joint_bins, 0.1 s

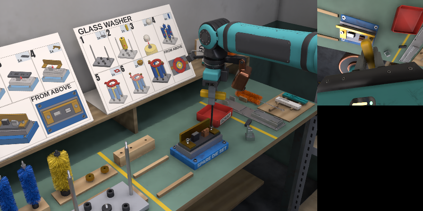R joints 3 4 92 0 83 146, 703 -36 188, 0 0 -100, 51 -86 0, 19. Camera 18 713 749, 69 -53 -50, -62 -78 -4

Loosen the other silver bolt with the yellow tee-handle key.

128 128 128 128 128 108 0
